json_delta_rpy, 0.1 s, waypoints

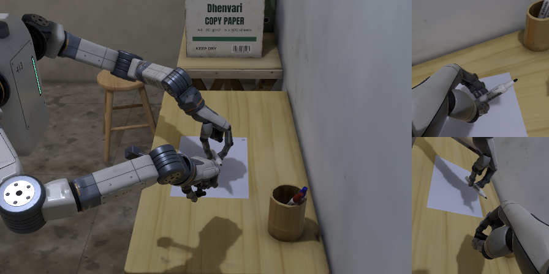R 502 -147 110, 7 14 -99, 47 87 16, 2, tips 16 36 124, 16 61 125, 6 45 63, -10 43 56, -22 42 51. L 542 39 91, -3 -26 -97, -97 -24 9, 11, tips 14 -33 124, 24 -59 125, 6 -60 125, -10 -43 56, -22 -42 51. Camera 557 -998 819, -3 84 -54, 100 3 -1

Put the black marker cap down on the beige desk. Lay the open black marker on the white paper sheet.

{"right": {"position": {"x": -17.1, "y": 16.8, "z": -48.3}, "rotation": {"roll": -2.5, "pitch": 9.9, "yaw": -0.5}, "grip": 0.00, "thumb": {"thumb_x": 1.3, "thumb_y": 14.2, "thumb_z": -5.1}, "index": {"index_x": 2.3, "index_y": -15.2, "index_z": -5.9}, "middle": {"middle_x": 0.0, "middle_y": 0.1, "middle_z": 0.0}, "ring": {"ring_x": -0.2, "ring_y": 0.3, "ring_z": -0.2}, "little": {"little_x": 0.7, "little_y": -0.8, "little_z": 0.5}}, "left": {"position": {"x": 1.9, "y": 49.7, "z": -28.1}, "rotation": {"roll": 11.2, "pitch": -1.4, "yaw": 0.5}, "grip": 0.00, "thumb": {"thumb_x": 2.0, "thumb_y": -16.2, "thumb_z": -5.1}, "index": {"index_x": -2.2, "index_y": 8.7, "index_z": -2.6}, "middle": {"middle_x": -0.7, "middle_y": 8.0, "middle_z": -3.7}, "ring": {"ring_x": -0.1, "ring_y": -0.3, "ring_z": -0.1}, "little": {"little_x": 0.4, "little_y": 0.0, "little_z": -0.1}}}
